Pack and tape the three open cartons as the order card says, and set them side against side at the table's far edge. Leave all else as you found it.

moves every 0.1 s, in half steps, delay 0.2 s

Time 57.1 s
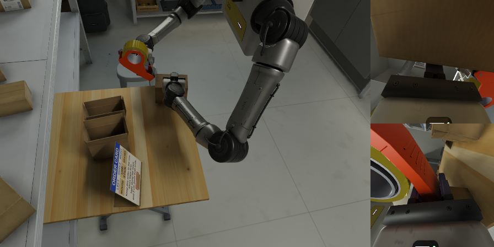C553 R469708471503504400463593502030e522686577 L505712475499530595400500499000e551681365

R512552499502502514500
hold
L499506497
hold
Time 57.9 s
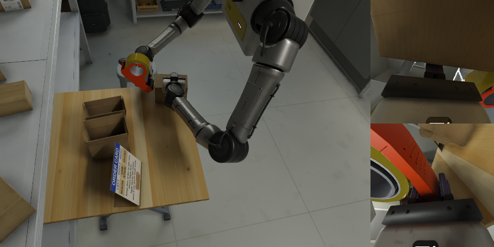C553 R469720468502504400451587502030e524692567 L505712475499530595400500499000e551681365

R508498497500498500500
R504492500
R504488500
R504480500
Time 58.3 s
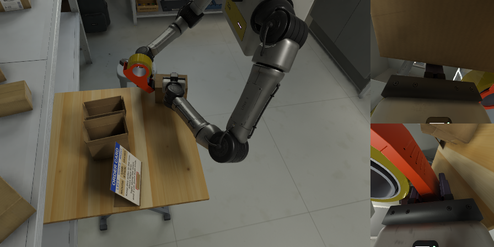C553 R471720467505504400449586501030e524692567 L505712475499530595400500499000e551682365

R504474500
R504472500499500502500
R504472500
R504474500500500504500
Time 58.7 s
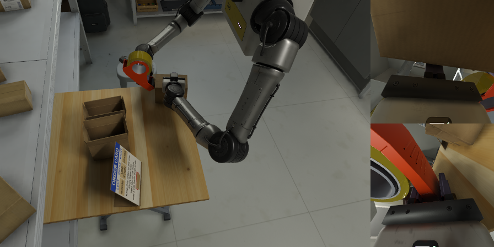C553 R471716467505504400449586501030e524691569 L506712475499530595400500499000e551682365

R504478500500500509500
R507480499499500520500
R511480501498500530500
R513480500498500535500
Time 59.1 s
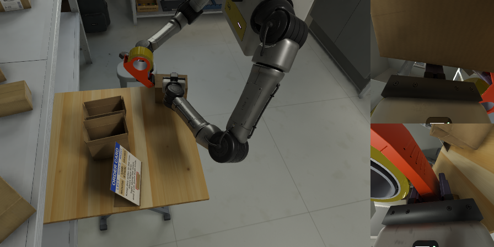C553 R471711467505504400444583501030e523689571 L506712475499530595400500499000e551682365

R515482501499500538500
R518482500499500538500
R520484501498500535500
R520486501498500535500
